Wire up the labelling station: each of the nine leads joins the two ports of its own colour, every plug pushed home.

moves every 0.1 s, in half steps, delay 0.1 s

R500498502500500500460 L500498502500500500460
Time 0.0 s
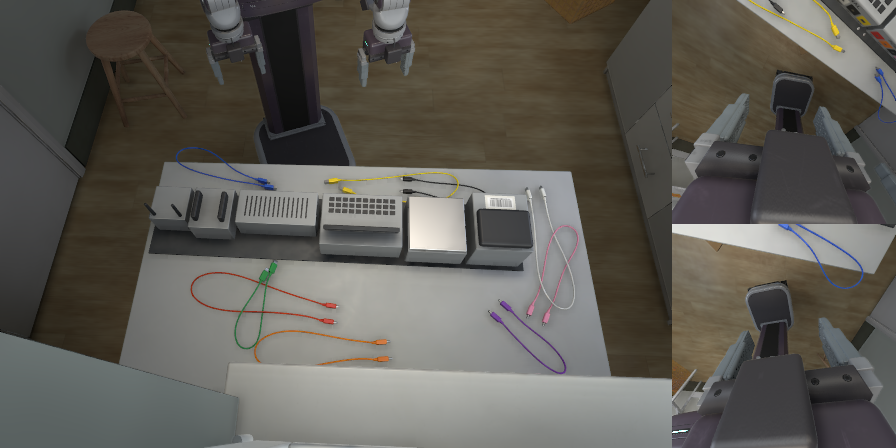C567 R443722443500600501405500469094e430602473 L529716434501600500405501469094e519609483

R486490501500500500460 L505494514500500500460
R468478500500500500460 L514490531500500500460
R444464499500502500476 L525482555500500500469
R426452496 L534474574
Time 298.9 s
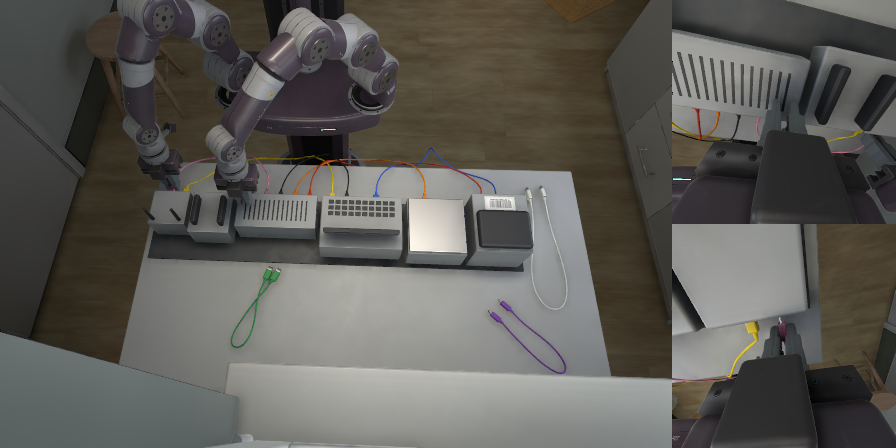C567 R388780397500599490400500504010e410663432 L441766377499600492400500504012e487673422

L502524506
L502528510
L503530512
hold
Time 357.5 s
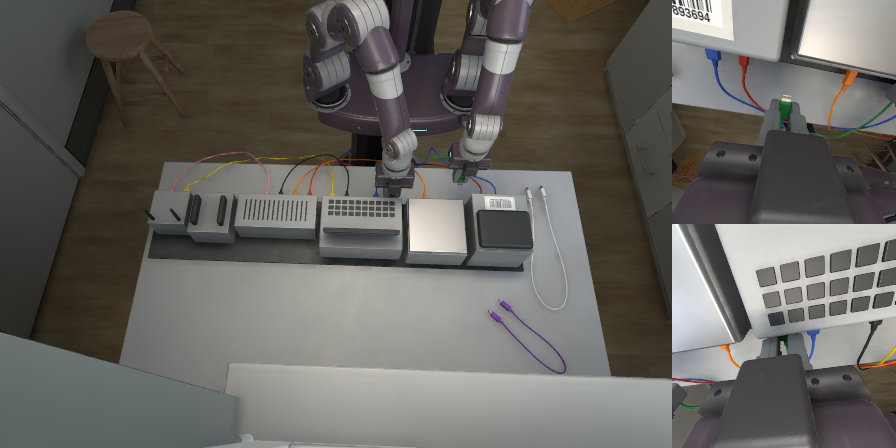C567 R537779386500600491400500504015e515666425 L582770395500600499400500504015e587657437

hold
R497498480
R497498476
hold
hold
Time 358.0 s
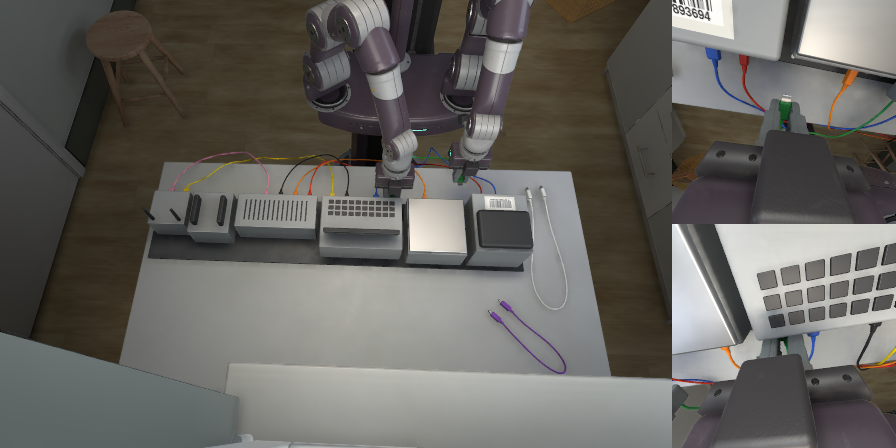C567 R537779386500600492400500504015e515666425 L582770396500600499400500504015e587657437

hold
R497498488
R498498498
R498498500
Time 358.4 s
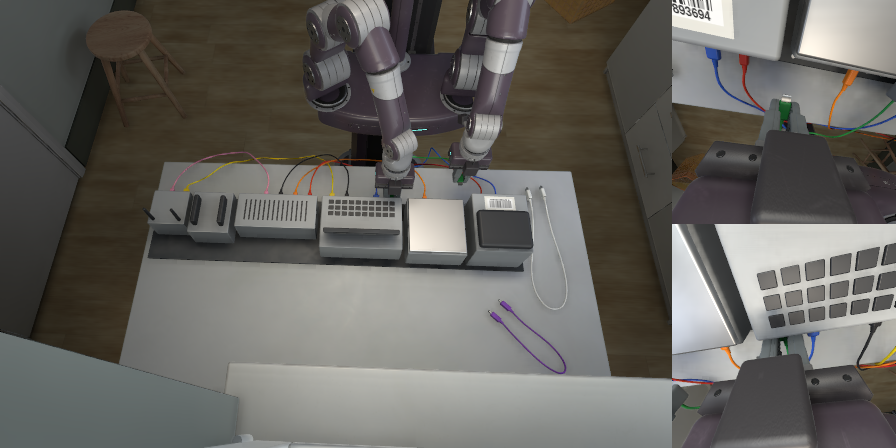C567 R537779386500600491400500504015e515666426 L582770395500600500400500504015e587657437

R496498500498500500513
hold
hold
hold
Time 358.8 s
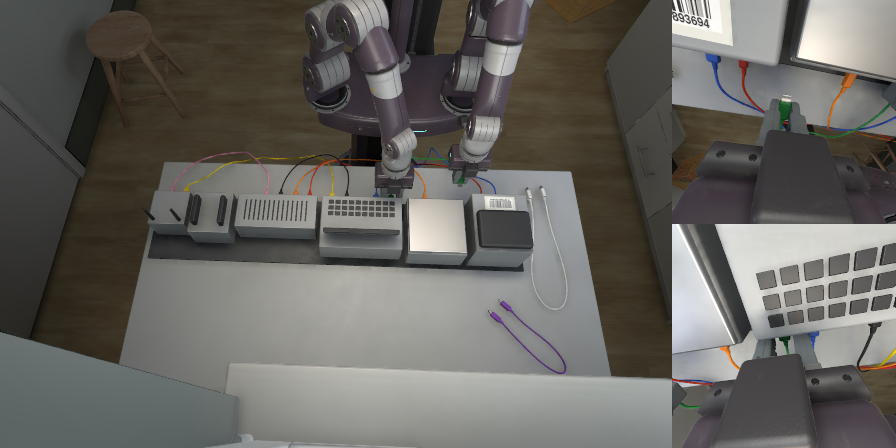C567 R537779386500599490400500504028e514666426 L582770394500600500400500504015e587657437

hold
hold
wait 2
R502498502
hold
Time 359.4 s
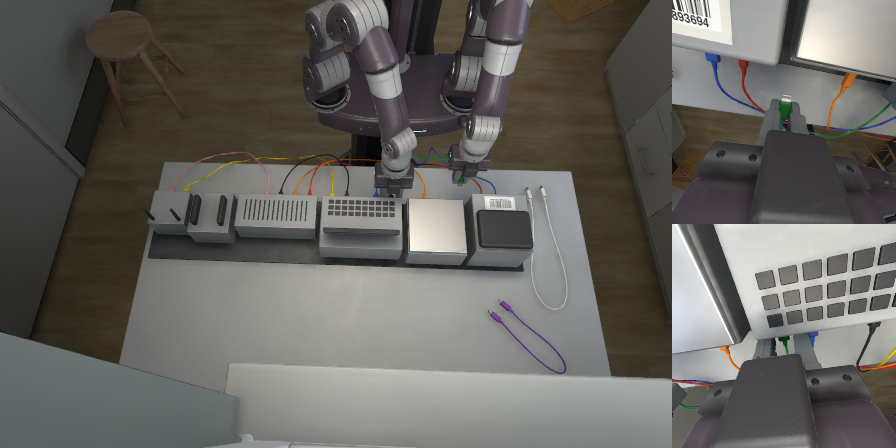C567 R537779386500599490400500504028e515666427 L582770395500600500400500504015e587657437

hold
hold
R498478508 L482494499
R499452512500500500484 L464492496
